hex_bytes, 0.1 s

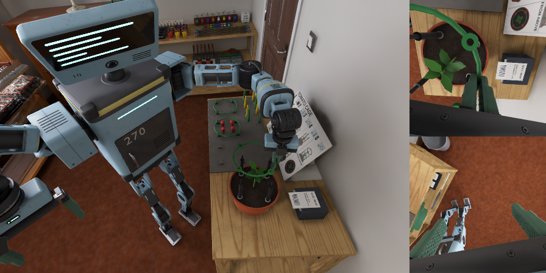R -348 415 152, 2 100 -2, -70 0 -72, 110. L 223 680 508, 0 100 1, 99 0 -16, 6. Base. Camera 973, -6 72 69, 100 9 0

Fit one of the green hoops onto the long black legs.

8008008008008008000007C081C846800800800FFF800800800
